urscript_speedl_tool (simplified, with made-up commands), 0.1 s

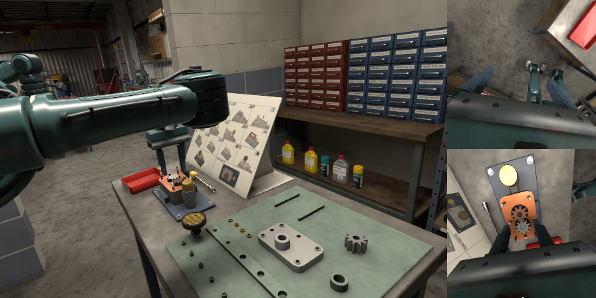R -176 283 697, 0 100 -1, -84 0 -53, 48. L -586 162 815, 0 100 0, 82 0 -58, 110. Base. Camera 376, -3 33 94, 99 10 0

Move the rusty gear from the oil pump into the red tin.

right: speedl(in_tool([0.013, -0.002, 0.011, 0.02, -0.03, 0.26]), a=5)
right: rq_move(143)
left: speedl(in_tool([0.000, 0.000, 0.000, 0.00, 0.00, 0.00]), a=5)
left: rq_move(0)
set_base([0.000, 0.000, 0.00])
